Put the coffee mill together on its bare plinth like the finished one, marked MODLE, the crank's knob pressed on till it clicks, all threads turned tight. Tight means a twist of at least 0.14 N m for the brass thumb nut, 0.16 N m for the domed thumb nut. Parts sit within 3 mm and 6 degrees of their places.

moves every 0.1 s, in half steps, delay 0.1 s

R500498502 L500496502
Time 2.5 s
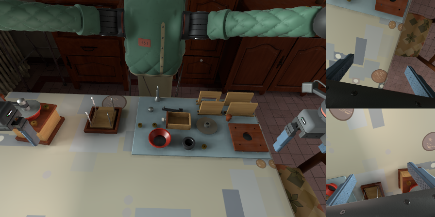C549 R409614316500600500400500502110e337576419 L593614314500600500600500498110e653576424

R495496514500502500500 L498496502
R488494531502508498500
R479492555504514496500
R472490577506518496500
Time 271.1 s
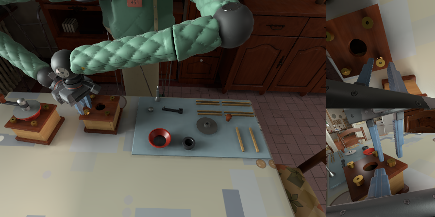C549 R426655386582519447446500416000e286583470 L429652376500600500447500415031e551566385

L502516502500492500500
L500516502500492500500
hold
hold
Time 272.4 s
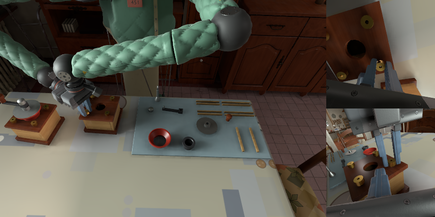C549 R426655386582519446446500416000e286583470 L429656376500600500445500417018e551568385

Re500500492 L500498504500566500500
L502498504500566500500
L502498504500566500500
L502498504500566500500
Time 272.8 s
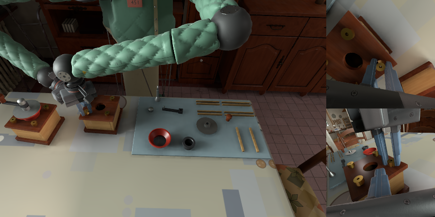C549 R426655386582519447446500416000e286583471 L429656376500600500412500453019e551567385

L502498502500478500500e496500500
Re501498490
hold
hold
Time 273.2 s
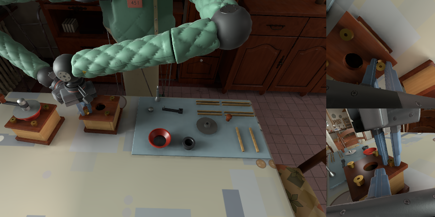C549 R426655386582519446446500416000e286584471 L429656376500600500413500450019e550567385

hold
L502498500500508500500
L502498500500520500500
L502498500500524500500
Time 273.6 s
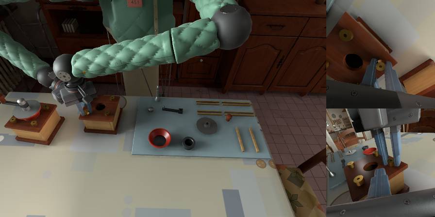C549 R426655386582519446446500416000e286583471 L429656376500600500411500454019e550567385

L502498500500522500500
L502498500500514500500
hold
hold
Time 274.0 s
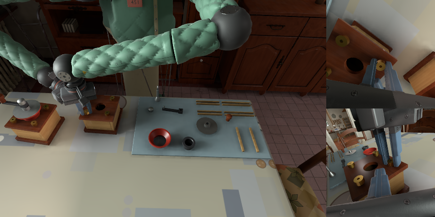C549 R426655386582519446446500416000e286583470 L429656376500600500406500466019e551568385

L502498500498510500500
L502498500498520500500
L502498500500522500500
L502498502500522500500
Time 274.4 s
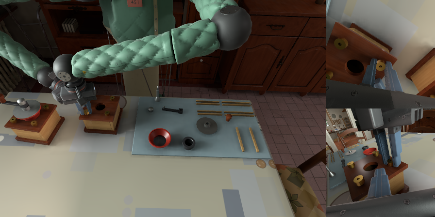C549 R426655386582519446446500416000e286583470 L429656376500600500403500475019e551568385

L502498502500514500500
hold
hold
L502498502498510500500
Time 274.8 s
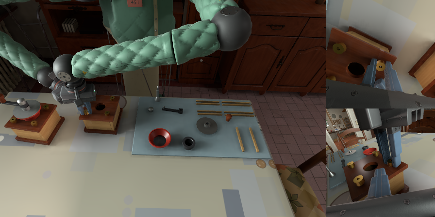C549 R426655386582519446446500416000e286583470 L429656376500600500401500483018e551568385

L502498502498520500500
L502498502500524500500
L502498502500522500500
L502498502500514500500
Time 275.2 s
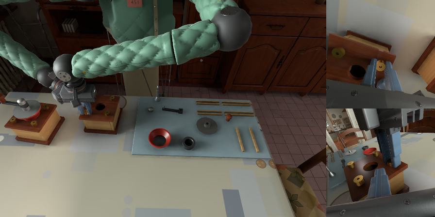C549 R426655386582519446446500416000e286583471 L429656376500600500400500496018e551568385

hold
L502498502500504500500
hold
L502498502500504500540
R498512502 L502498502500502500540
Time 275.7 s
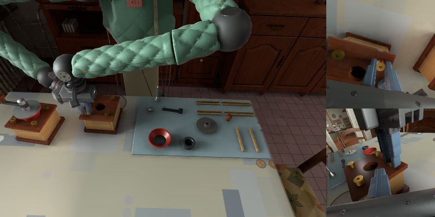C549 R426655386582519446446500416000e286583471 L429656376500600500400500500018e551569385

R498506502e502496494 L502494502500502500540
R498500504e500490496 L504476502500502500521
R496494506e500490502 L508458502
R491490510e497490510 L516450501e510474501
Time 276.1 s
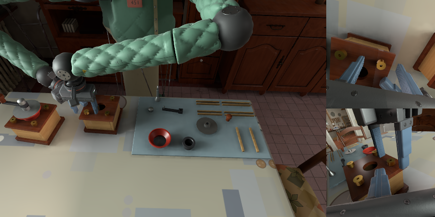C549 R426655386582521447446500416000e286582471 L429653375500600500400500501069e551567385

R489486513e497484516 L526450499e518470505
R485484517e497478516 L538460496e530478506
R479484517e497474520 L548470493e536492506
R477482519e499462522 L557482489e546498508
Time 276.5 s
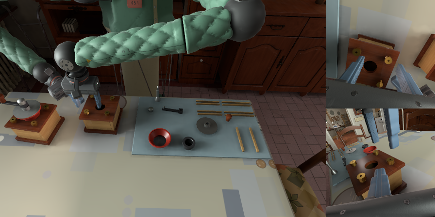C549 R422652389582522447446500416000e285579477 L436644375500600500400500501069e557560386

R471480522 L567492486
R469480526 L579504486
R465478526 L589514485
R462478528 L597520481e577512522
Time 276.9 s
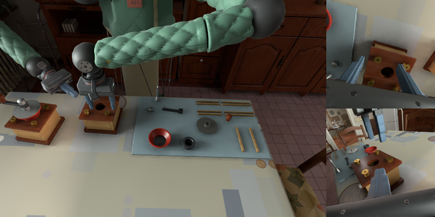C549 R415648393582523447446500416000e284571486 L451643371500600500400500501069e571560389

R464478528 L599526481e573510524
R465480526 L599526481
R463482526 L599526479
R461482526 L601530479
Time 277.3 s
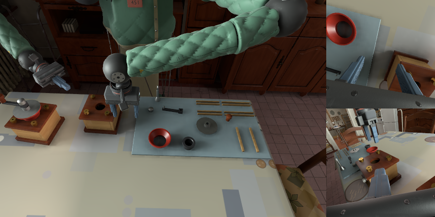C549 R407643399582523447446500416000e285558496 L473649366500600500400500501069e590561395

R460480528 L603528480e568514534
R462482528 L603526482e564508536
R465484526 L599526481
R467484522 L601528479
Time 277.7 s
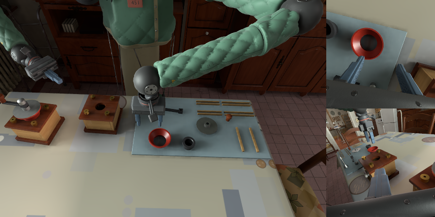C549 R398640405582523447446500416000e288546504 L495656361500600500400500501069e607564404

R473486519 L601524479
R477488517 L601526481500502498500e554512539
R479488517 L597528481e544510534
R481490515 L585522483e540510532
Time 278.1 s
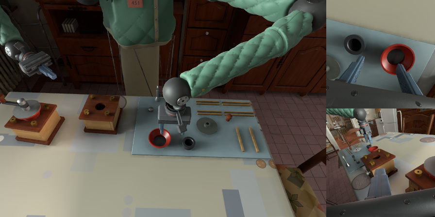C549 R392637408582523447446500416000e291538509 L517662357500600500400500502069e621567413

R487492511 L569518488e531512526
R491494510 L551514491
R494496508 L532508496
L518500497
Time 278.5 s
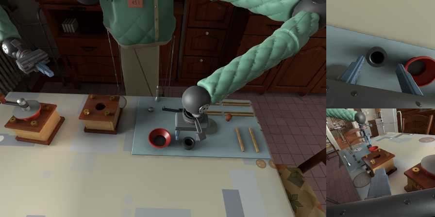C549 R389636411582522447445500416000e292534511 L530666354500600500400500502069e629569420

hold
hold
hold
L502514504
L504532504
